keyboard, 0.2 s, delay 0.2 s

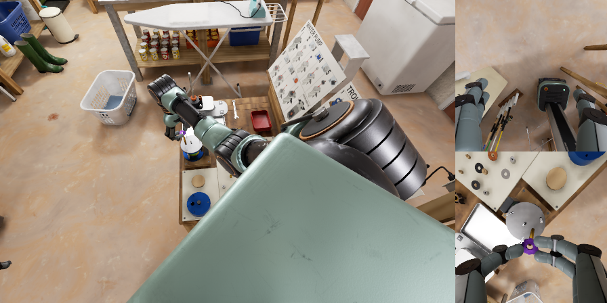R -180 674 524, 7 100 5, -63 8 -77, 13, tips 0 -19 130, 12 12 131, -12 11 131. L -597 589 -8, 0 100 0, 64 0 77, 126, tips 0 75 145, 12 -74 147, -12 -74 147. Base. Head -50 57. Camera 1674, 0 84 54, 100 0 0

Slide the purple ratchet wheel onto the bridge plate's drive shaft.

R> d1 f14 w1 x13
